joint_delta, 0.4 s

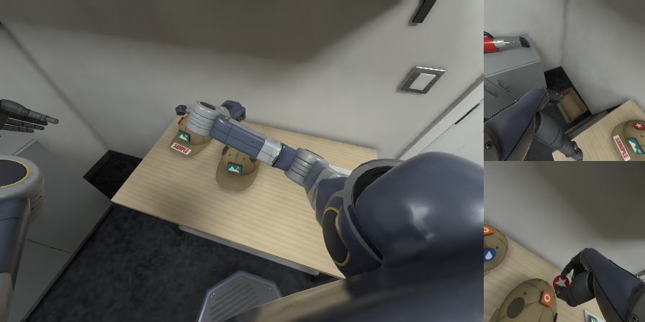R joints 27 52 -63 89 -11 -107 74, 582 -252 222, 16 -27 -95, 61 -73 31, 10, tips 15 28 124, 15 63 125, 6 43 68, -10 41 61, -22 40 55. L joints 5 88 55 22 -32 -76 26, 759 269 315, 7 -64 -77, -79 -51 35, 96, tips 15 12 123, 21 -106 124, 4 -106 125, -13 -107 122, -28 -104 102. Torso joints 643. Base. Head -28 53. Camera 101 -35 695, 53 -28 -80, -47 -88 0

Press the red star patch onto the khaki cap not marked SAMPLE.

R239549501160438464673490t500504499i500497499m500500500r500500500l500500500 L499500500503500498499500 B500500500 E501499
